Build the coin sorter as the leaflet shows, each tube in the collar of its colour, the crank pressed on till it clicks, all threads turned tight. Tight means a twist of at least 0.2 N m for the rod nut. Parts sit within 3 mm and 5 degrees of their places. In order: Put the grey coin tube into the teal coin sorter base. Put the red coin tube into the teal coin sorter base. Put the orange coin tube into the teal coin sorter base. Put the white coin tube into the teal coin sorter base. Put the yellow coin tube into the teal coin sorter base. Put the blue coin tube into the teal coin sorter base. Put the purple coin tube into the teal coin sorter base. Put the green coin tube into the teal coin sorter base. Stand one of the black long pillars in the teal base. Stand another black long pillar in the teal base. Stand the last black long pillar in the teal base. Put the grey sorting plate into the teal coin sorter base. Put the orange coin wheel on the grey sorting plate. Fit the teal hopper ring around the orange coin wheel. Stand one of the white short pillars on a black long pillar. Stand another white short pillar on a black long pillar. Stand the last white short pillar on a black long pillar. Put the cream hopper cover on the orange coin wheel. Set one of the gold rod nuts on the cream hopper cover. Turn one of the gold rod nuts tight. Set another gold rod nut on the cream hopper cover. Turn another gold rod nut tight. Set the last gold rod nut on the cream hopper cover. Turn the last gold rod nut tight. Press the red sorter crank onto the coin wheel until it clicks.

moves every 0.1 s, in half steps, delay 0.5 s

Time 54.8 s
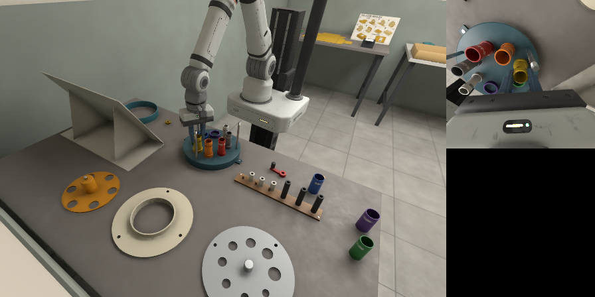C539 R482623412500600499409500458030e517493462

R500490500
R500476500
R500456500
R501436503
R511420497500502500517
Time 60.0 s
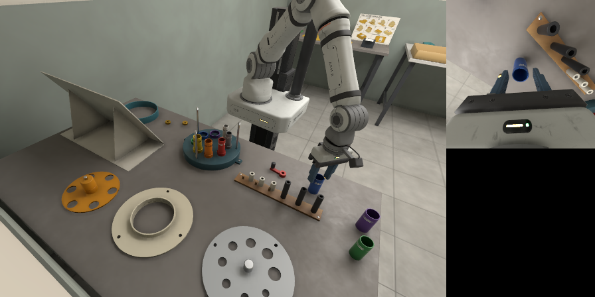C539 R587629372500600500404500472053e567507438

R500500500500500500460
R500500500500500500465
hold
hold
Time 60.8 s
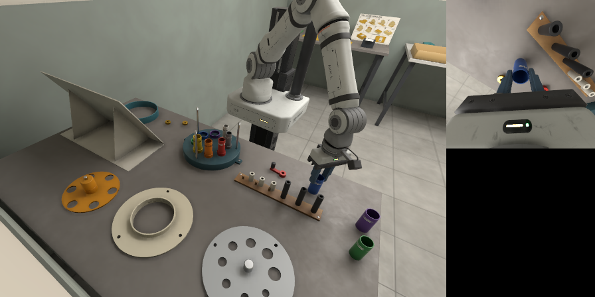C539 R587631372500600500404500471034e567507437

R495468501
R477452503
R454444502500502500500
R427446509
R408450512500504500500
R398458517
R395466523500504500500
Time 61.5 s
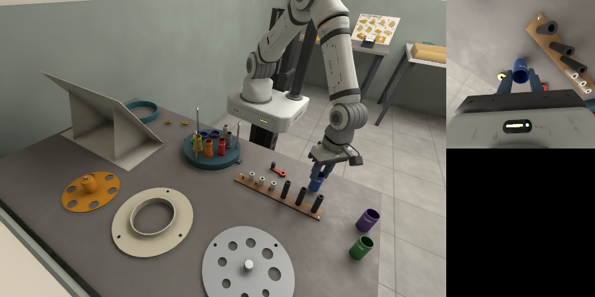C539 R586626372500600500404500471034e566506439

R396472528
R397474531502504501500
R398476536502504501500
R400476542502504501500
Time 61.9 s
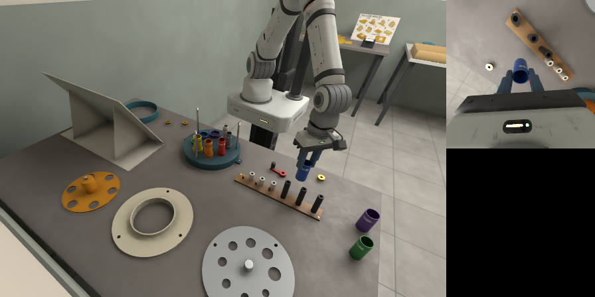C539 R572617374500600500404500473034e558499445

R403472548499504502500
R405470552499504502500
R409472557
R411472561502504501500
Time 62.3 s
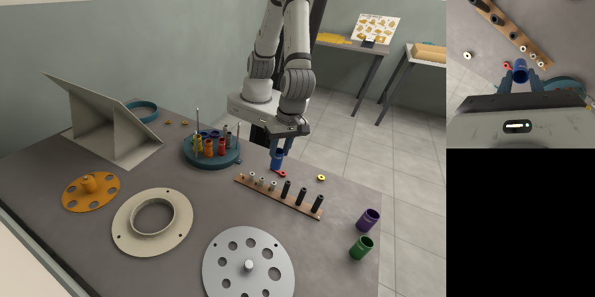C539 R550610379501600500403500475034e548493453

R413472566
R417472571502504501500
R421474576500504500500
R424478578499504502500
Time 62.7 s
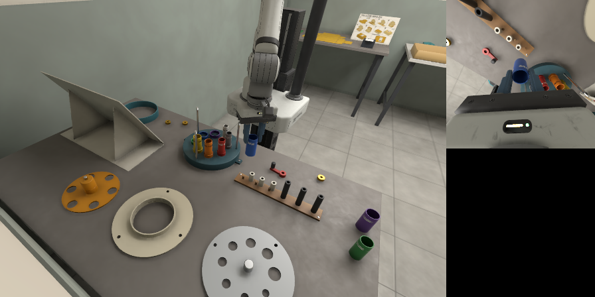C539 R527604390500600499402500478034e540489462

R428486583501504503500
R431496587502504501500
R436514585502504501500
R443534582
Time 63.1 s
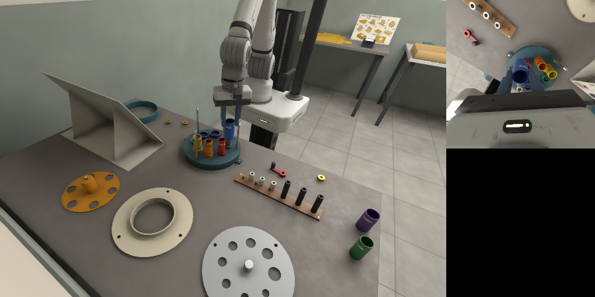C539 R509598404500600499402500481034e536485474

R457558567502502501500
R470572550
R484574526
R495564509
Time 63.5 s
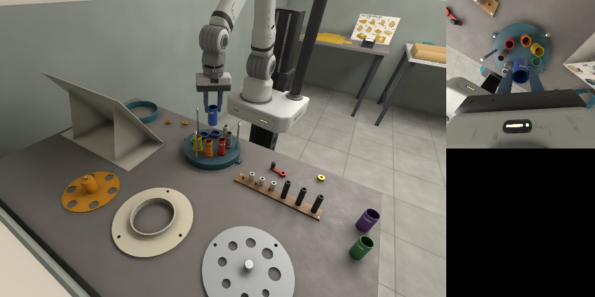C539 R494596421500600499401500484034e535482484

R502546501
R503530499
R500514500
hold
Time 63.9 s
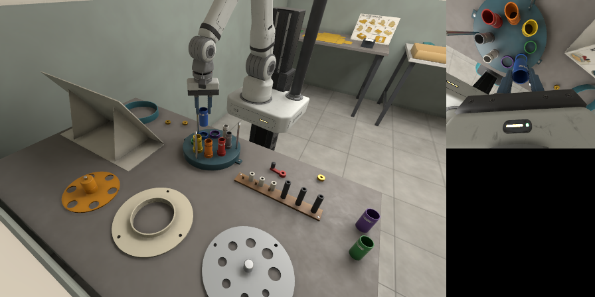C539 R485608434500600499401500485034e530483485

R500500500
hold
hold
hold
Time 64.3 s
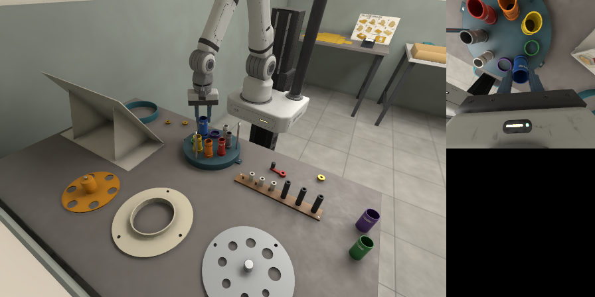C539 R485617435500600500401500485034e524485479

hold
R500502500
R500506500
R499510502
R499512502
R500510500
R500510500
R500510500
